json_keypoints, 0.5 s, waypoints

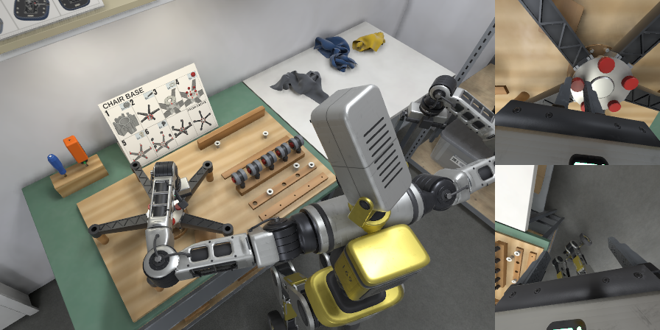R 300 -380 258, 0 0 -100, -57 -82 0, 110. L 366 467 117, 0 0 -100, -6 100 0, 23. Base. Camera -231 401 1124, 55 -18 -81, -31 -95 -1
{"right": {"points": [300.0, -380.2, 377.5, 337.2, -326.8, 257.6, 262.6, -433.3, 257.5]}, "left": {"points": [366.1, 467.3, 236.6, 364.6, 489.1, 116.6, 367.2, 445.7, 116.6]}, "base": [0.0, 0.0, 0.000]}

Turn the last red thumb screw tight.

{"right": {"points": [300.3, -380.3, 377.4, 337.5, -326.8, 257.4, 262.9, -433.3, 257.3]}, "left": {"points": [367.1, 467.0, 236.7, 361.3, 495.6, 116.8, 372.6, 438.3, 116.7]}}
